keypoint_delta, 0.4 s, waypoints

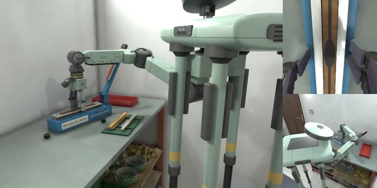R -316 348 1135, 0 100 0, -81 0 59, 62. Base. Camera 436, 0 24 97, 100 -1 0

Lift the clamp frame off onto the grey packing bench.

R500499499482501515518501489
